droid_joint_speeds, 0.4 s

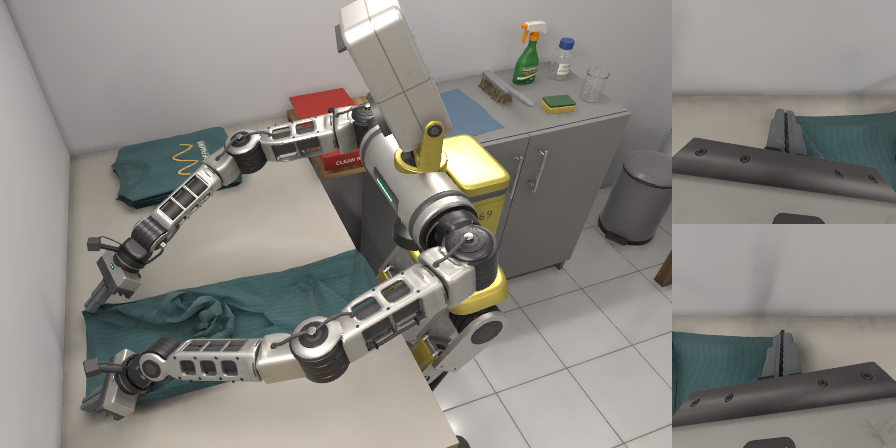R joints 79 20 -99 49 -118 26 35, 740 -141 822, 76 20 -61, 26 -97 0, 2. L joints 78 13 -95 41 -118 27 32, 749 105 822, 76 -21 -62, -26 -96 0, 2. Torso joints 330. Base. Camera 474 741 1748, -24 -69 -68, -94 34 -1

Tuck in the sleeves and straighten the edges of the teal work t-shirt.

[-0.08, -0.06, 0.01, -0.17, 0.11, -0.10, -0.15, 0.78, -0.08, -0.07, 0.03, -0.19, 0.12, -0.09, -0.19, 0.78, 0.000, 0.000, 0.000, 0.000]
